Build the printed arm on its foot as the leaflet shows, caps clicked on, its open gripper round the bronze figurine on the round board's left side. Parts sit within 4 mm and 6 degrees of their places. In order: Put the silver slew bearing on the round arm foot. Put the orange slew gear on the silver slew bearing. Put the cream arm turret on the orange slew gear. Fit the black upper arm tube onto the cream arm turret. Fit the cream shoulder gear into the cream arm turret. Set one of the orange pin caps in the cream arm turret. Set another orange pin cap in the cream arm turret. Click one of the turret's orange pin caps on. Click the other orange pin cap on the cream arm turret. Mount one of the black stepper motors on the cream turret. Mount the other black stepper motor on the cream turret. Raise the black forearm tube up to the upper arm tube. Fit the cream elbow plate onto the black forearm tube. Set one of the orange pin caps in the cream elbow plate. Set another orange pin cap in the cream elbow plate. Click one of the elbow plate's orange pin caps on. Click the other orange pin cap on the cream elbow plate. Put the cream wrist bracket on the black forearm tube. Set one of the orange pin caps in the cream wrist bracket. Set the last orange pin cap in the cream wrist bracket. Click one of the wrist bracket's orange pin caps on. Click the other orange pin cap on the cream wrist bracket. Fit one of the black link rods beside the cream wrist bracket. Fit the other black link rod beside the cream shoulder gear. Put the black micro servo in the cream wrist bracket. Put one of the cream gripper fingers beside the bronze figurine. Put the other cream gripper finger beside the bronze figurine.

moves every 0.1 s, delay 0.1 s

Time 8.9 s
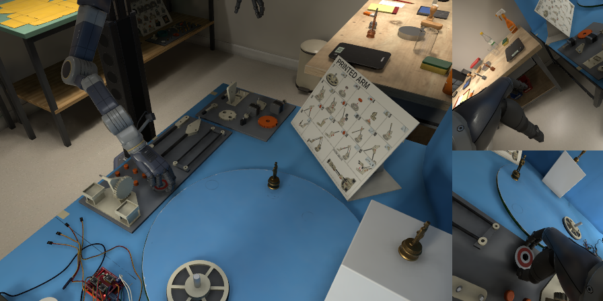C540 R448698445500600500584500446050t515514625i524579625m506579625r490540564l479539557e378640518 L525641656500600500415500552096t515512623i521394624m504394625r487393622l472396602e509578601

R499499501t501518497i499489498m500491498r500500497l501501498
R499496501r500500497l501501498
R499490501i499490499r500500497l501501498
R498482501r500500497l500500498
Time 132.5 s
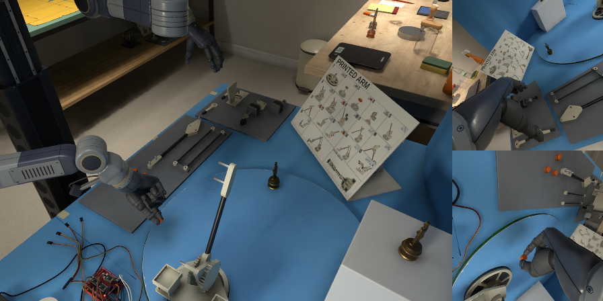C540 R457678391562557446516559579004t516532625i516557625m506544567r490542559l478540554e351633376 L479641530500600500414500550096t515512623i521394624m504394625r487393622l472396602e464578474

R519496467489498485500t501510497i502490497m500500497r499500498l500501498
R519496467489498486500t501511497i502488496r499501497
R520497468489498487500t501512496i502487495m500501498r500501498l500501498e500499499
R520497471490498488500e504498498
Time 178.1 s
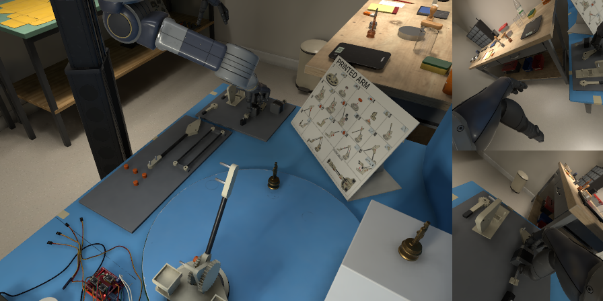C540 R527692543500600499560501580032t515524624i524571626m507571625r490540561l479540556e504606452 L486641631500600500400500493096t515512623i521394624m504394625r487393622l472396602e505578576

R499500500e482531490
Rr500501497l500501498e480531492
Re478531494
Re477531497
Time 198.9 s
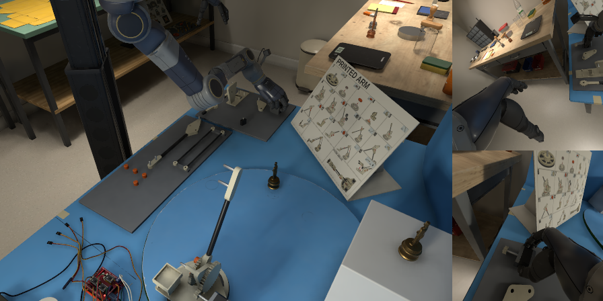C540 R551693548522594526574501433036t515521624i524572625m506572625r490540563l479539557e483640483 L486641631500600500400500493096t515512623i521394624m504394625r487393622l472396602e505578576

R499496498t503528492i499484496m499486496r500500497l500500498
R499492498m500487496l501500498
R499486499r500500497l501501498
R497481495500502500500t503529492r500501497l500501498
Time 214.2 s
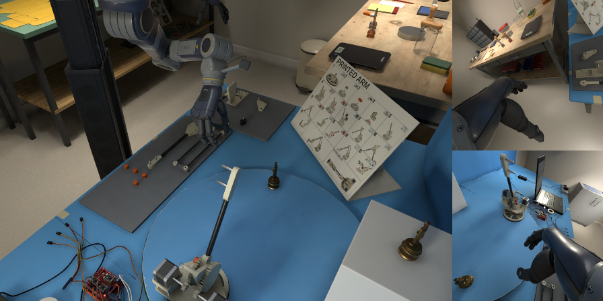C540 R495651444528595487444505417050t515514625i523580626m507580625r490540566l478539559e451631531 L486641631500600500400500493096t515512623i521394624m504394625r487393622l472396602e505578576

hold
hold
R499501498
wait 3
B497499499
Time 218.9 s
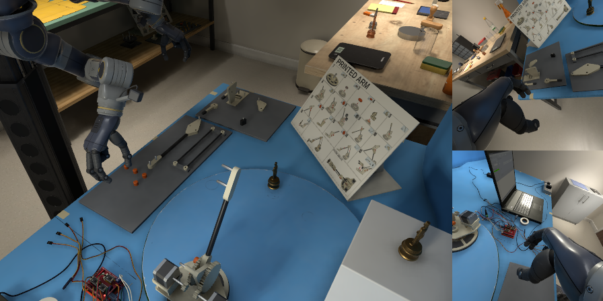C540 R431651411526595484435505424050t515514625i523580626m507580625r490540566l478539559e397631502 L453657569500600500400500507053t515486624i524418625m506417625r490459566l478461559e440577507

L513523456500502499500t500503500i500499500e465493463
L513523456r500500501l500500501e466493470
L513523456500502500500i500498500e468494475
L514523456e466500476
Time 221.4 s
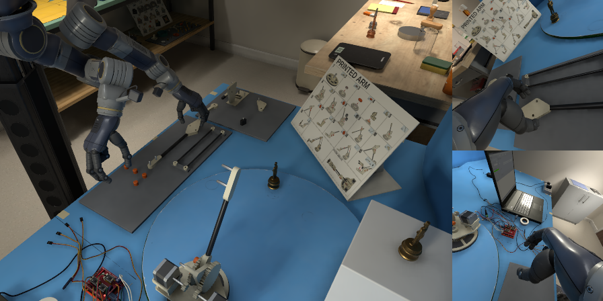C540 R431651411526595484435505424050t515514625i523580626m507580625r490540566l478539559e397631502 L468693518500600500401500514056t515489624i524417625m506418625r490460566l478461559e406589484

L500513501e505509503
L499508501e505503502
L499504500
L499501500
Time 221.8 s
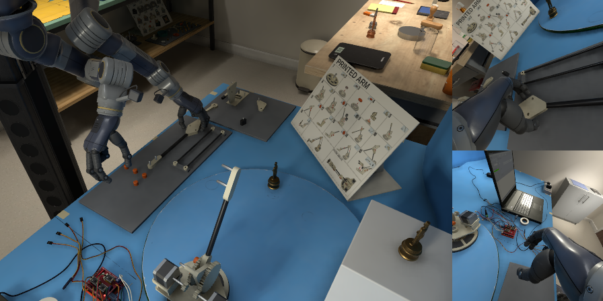C540 R431651411526595484435505424050t515514625i523580626m507580625r490540566l478539559e397631502 L468698518500600500401500514056t515489624i524417625m506418625r490460566l478461559e407592485

Lm501499500
hold
Lt500495500i500504500m501504500
Li500505500m500505500
Li500505500
Lt500495500i500505500m500505500
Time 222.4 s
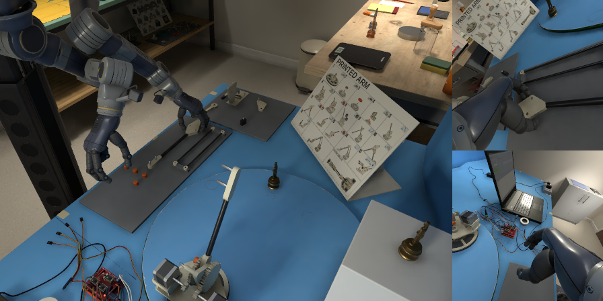C540 R431651411526595484435505424050t515514625i523580626m507580625r490540566l478539559e397631502 L468698518500600500401500514050t515487624i524422625m507422625r490460566l478461559e407592485

Li500505500m500505500
Li500505500m500505500
Lt500495500i500505500m500505500
Li500505500m500505500
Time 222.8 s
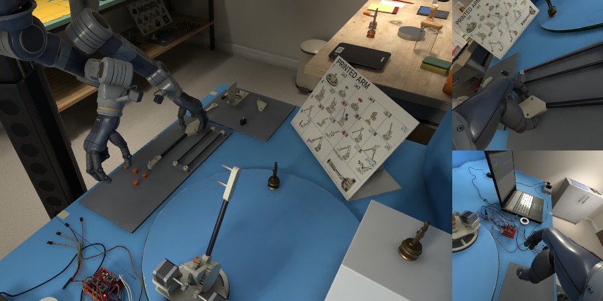C540 R431651411526595484435505424050t515514625i523580626m507580625r490540566l478539559e397631502 L468698518500600500401500514043t515485624i524427625m506427625r490460566l478461559e407592485

Lt500499500i500499500m500502500
Lt501489498i500504499m500504498r500500499l501500499
Lt502478496i499509498m499509497r500500497l501500497
Lt502469492i499514496m499513495
Lt502471493r500500497
L500498501t502470492i498515496m500514495r500500497l501500498
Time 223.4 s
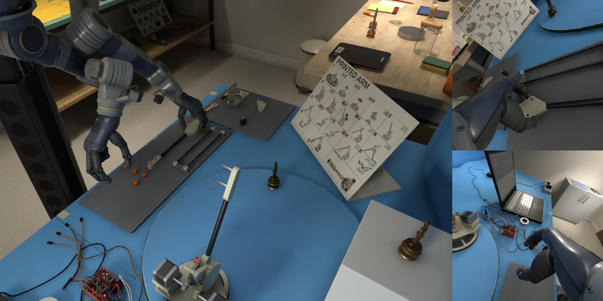C540 R431651411526595484435505424050t515514625i523580626m507580625r490540566l478539559e397631502 L468698518500600500401500514039t515483624i524429625m506429625r490460563l479461557e407592485

L500496501l501499498
L499491500r500500497l501499498e497495498
L499486500r500500497l500500498e494491496
L499483500e495490497
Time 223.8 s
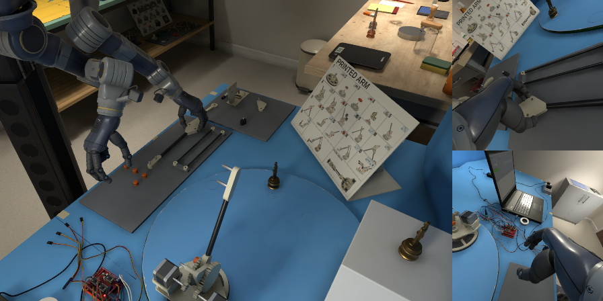C540 R431651411526595484435505424050t515514625i523580626m507580625r490540566l478539559e397631502 L469695518500600500401500514038t515483624i523429625m507429625r490460560l479460554e406590484

L499483500r500499497l500500498e496488497
L499486501e496490497
L499490501e498495499
L500494500r500499499l500499499
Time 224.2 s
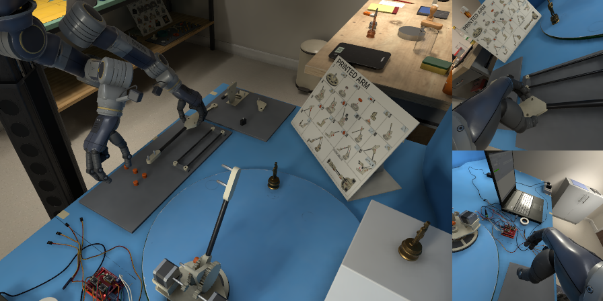C540 R431651411526595484435505424050t515514625i523580626m507580625r490540566l478539559e397631502 L468689518500600500401500514038t515482624i523429625m507429625r490459557l479460552e404586483

hold
hold
Lr499499499l500499499
hold
L504495501499499499500
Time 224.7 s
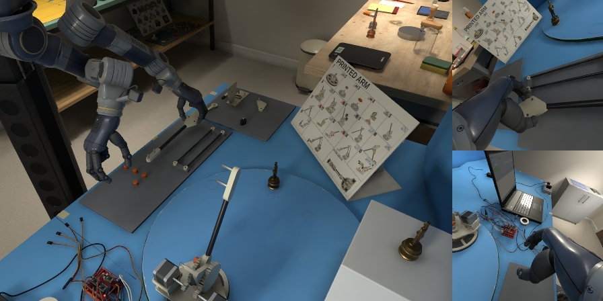C540 R431651411526595484435505424050t515514625i523580626m507580625r490540566l478539559e397632502 L469688518500600500401500514038t515482624i523429625m507429625r490458556l478458551e404586483

L517484502498497496500
L534469505496495492500
L549453510494494488500
L558438517492492484500
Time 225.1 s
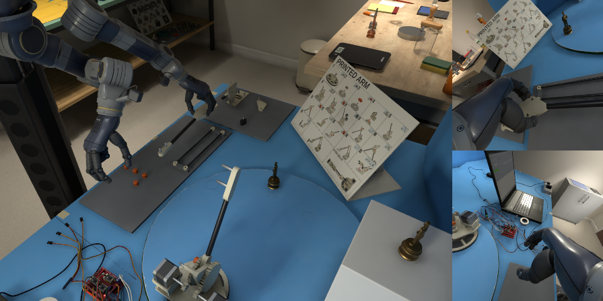C540 R431651411526595484435505424050t515514625i523580626m507580625r490540566l478539559e397632502 L483675520512599495401512507038t515482624i523429625m507429625r490458556l478458551e409581485

L562424526491491480500
L561411536490491476500
L555400544490491473500e522491512
L545392552490491471500
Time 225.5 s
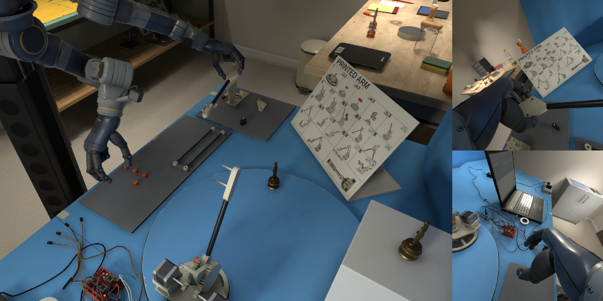C540 R431651411526595484435505424050t515514625i523580626m507580625r490540566l478539559e397631502 L515630537551585484414549487038t515482624i523429625m507429625r490458556l478458551e419574490

L533388557491492471500
L519391559493493473500
L506401555495493476500
L497418546496494480500
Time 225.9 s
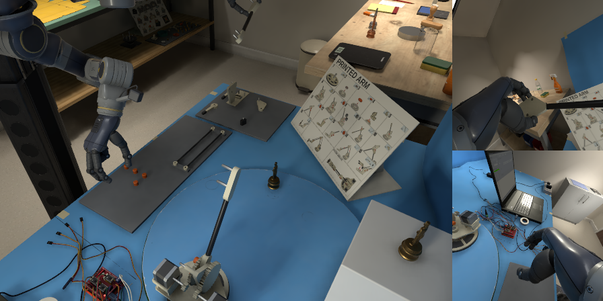C540 R431651411526595484435505424050t515514625i523580626m507580625r490540566l478539559e397631502 L523588559577561484437573474038t514482624i523429625m507429625r490458556l478458551e430567498

L492437533497496485500
L492460521498498491500
L495481510499499496500
L498494502500499498500
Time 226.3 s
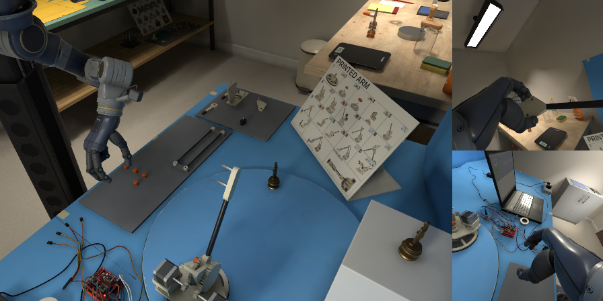C540 R431651411526595484435505424050t515514625i523580626m507580625r490540566l478539559e397631502 L521569570586549485449581470038t514482624i523429625m507429625r490458556l478458551e433562503

hold
Lt504471492i499514497r500499500
hold
hold
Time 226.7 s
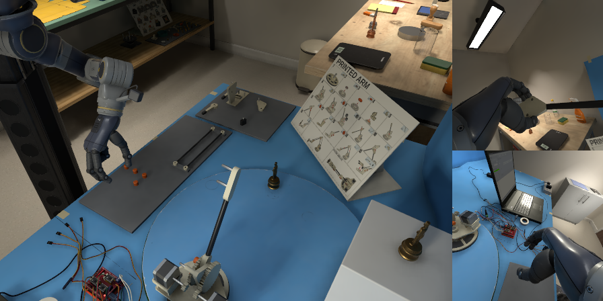C540 R431651411526595484435505424050t515514625i523580626m507580625r490540566l478539559e397631502 L521569569587548486450581470038t515482624i524429625m507429625r490457556l478458551e433563502

hold
L498500500
hold
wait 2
Le502510499
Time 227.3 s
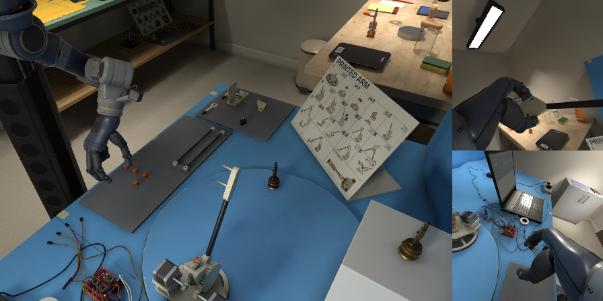C540 R431651411526595484435505424050t515514625i523580626m507580625r490540566l478539559e397631502 L521569569587548486450581470038t515482624i524429625m507429625r490457556l478458551e433563502

Le505527498
Le507540499
Le507544501
Le506546504
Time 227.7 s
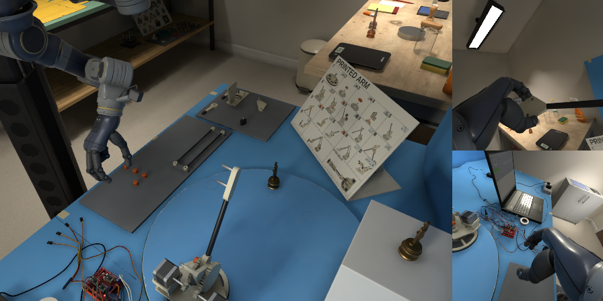C540 R431651411526595484435505424050t515514625i523580626m507580625r490540566l478539559e397632502 L521569569587548486450581470038t515482624i524429625m507429625r490457556l478458551e436578502

L498499500e505544507
Le504542510
Le504541515
L499499500e503540518
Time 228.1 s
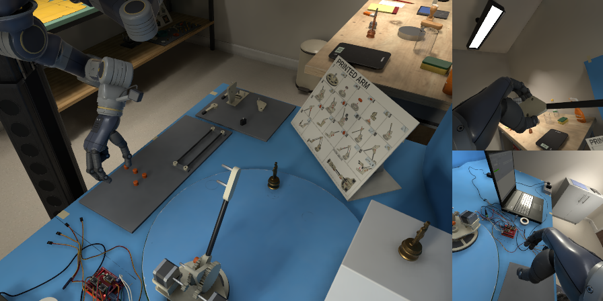C540 R431651411526595484435505424050t515514625i523580626m507580625r490540566l478539559e397631502 L521569570586548486450581470038t515482624i524429625m507429625r490457556l478458551e438597507

L499499499e502538520
Le501536522
Le500534524
Le499531526
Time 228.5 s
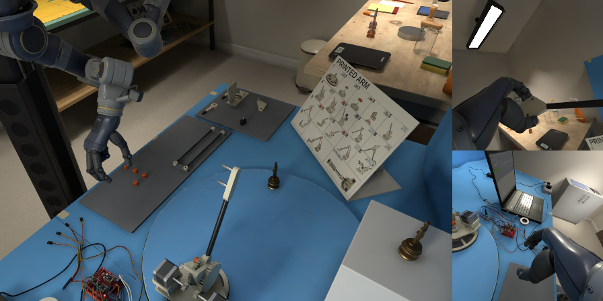C540 R431651411526595484435505424050t515514625i523580626m507580625r490540566l478539559e397631502 L521569569586548486450581470038t515482624i524429625m507429625r490457556l478458551e438613516

Le498530527
L497503497500501500500e496524521
L494508494501502502500e494516511
L490516489503503505500
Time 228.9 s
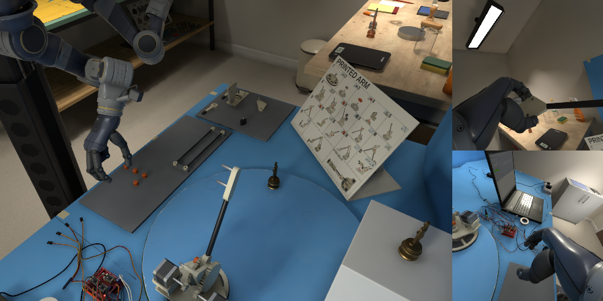C540 R431651411526595484435505424050t515514625i523580626m507580625r490540566l478539559e397631502 L520572568585550485447580471038t515482624i524429625m507429625r490457556l478458551e436623525

L486523483505503507500
L482531478506504509500
L479536476507505511500
L478539475507505512500
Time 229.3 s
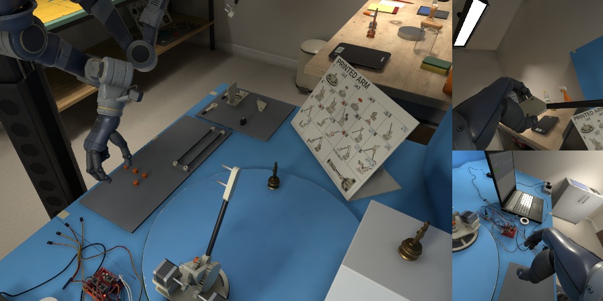C540 R431651411526595484435505424050t515514625i523580626m507580625r490540566l478539559e397631502 L511587558576564486435574483038t515482624i524429625m507429625r490457556l478458551e428632524

L479539474507505512500
L479539474507505512500e470526509
L478539474507505512500
L478540475507505512500
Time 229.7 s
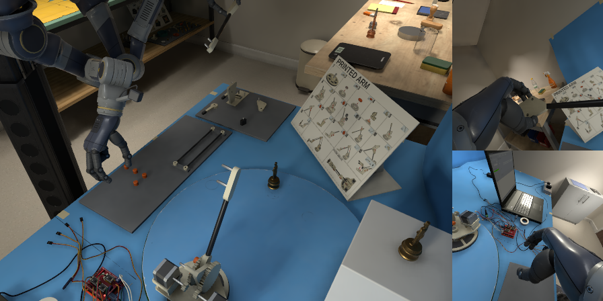C540 R431651411526595484435505424050t515514625i523580626m507580625r490540566l478539559e397631502 L503603548564576488423564494038t515482624i524429625m507429625r490457556l478458551e414643527

L479539474507505511500
L479540473507505512500
L479540473507505512500
L479540474507505512500
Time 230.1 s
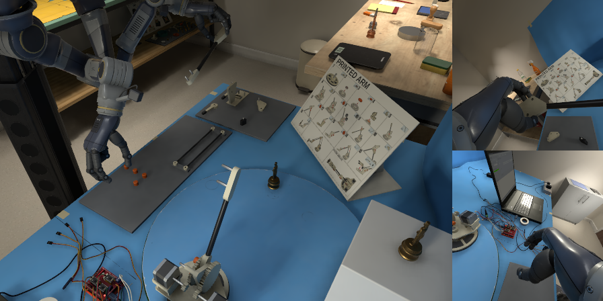C540 R431651411526595484435505424050t515514625i523580626m507580625r490540566l478539559e397631502 L493622537549587493413550507038t515482624i524429625m507429625r490457556l478458551e399650533

L479540474508505512500
L479540473508505512500
L479540474507505512500
L479540474507505512500
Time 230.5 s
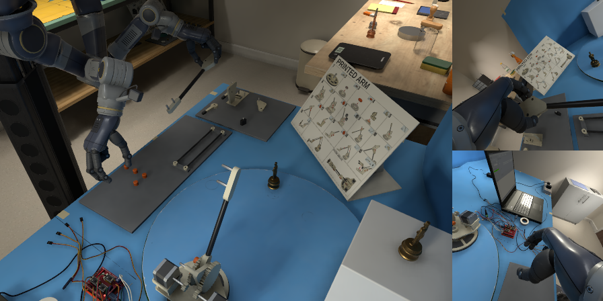C540 R431651411526595484435505424050t515514625i523580626m507580625r490540566l478539559e397631502 L483640526533595501407532518038t516482624i524429625m507429625r490457556l478458551e388654541

L479540474507505512500
L481536476506504511500
L484530479505504509500
L487522485504503507500
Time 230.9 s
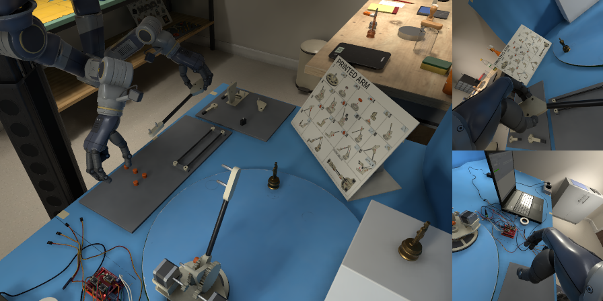C540 R431651411526595484435505424050t515514625i523580626m507580625r490540566l478539559e397631502 L475657515517598509405514527038t516482624i524429625m507429625r490457556l478458551e384655546

L491514490502502504500
L495507495501501502500
L498502499
hold
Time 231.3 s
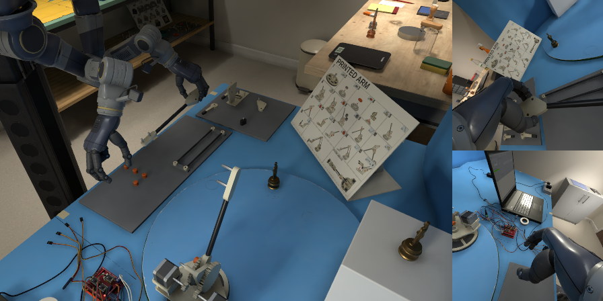C540 R431651411526595484435505424050t515514625i523580626m507580625r490540566l478539559e397631502 L472661513514598511405510529038t516482624i524429625m507429625r490457556l478458551e384655547

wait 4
L500499500
hold
hold
hold
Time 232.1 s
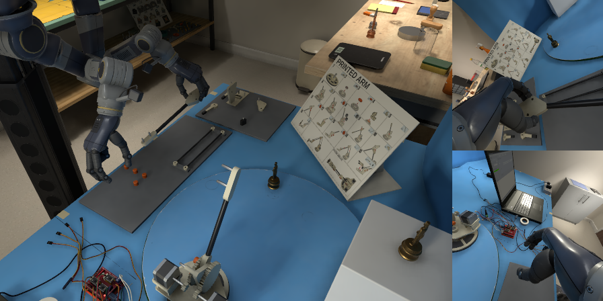C540 R431651411526595484435505424050t515514625i523580626m507580625r490540566l478539559e397631502 L473661513514598511405510529038t516482624i524429625m507429625r490457556l478458551e384655546

B501499494
B505496481
B508492466
B511488452
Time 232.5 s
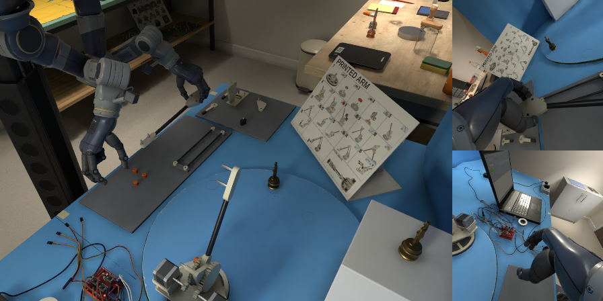C540 R427651406525595482431505428050t515514625i523580626m507580625r490540566l478539559e399631498 L474661506514598510406510534038t516482624i524429625m507429625r490457556l478458551e388655543

B514486442
B515485435
B515484431
B516483431
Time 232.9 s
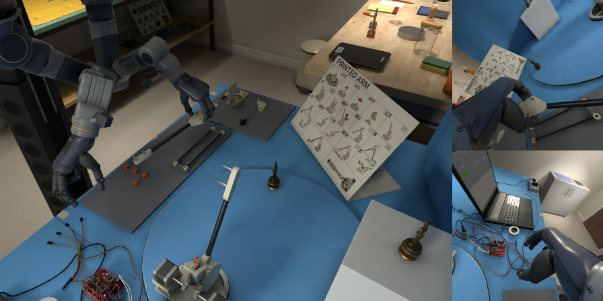C540 R411651385521595477417505445050t515514625i523580626m507580625r490540566l478539559e403631484 L479661471516598507416510554038t516482624i524429625m507429625r490457556l478458551e401655530

B515484434
B513486442
B511489453
B508492466
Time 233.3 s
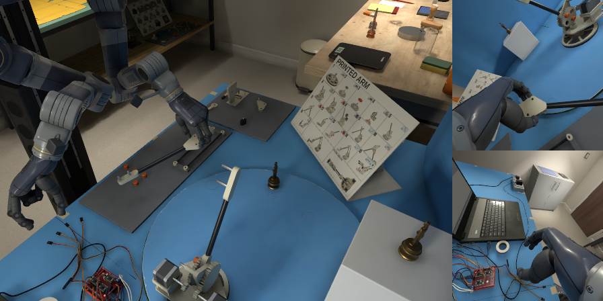C540 R396651371517595475409505459050t515514625i523580626m507580625r490540566l478539559e404631470 L477661445517598505426510567038t516482624i524429625m507429625r490457556l478458551e411655515

B504496481
hold
hold
hold
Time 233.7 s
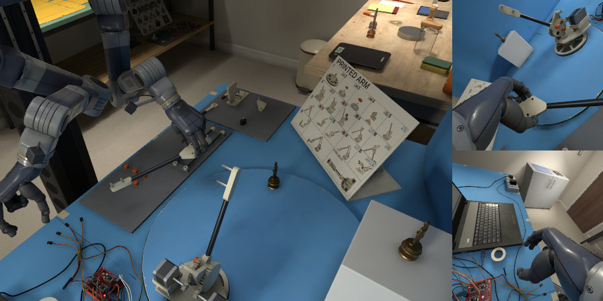C540 R393651371516595474408505461050t515514625i523580626m507580625r490540566l478539559e404631467 L476661443517598504428510568038t516482624i524429625m507429625r490457556l478458551e412655513

hold
hold
hold
hold
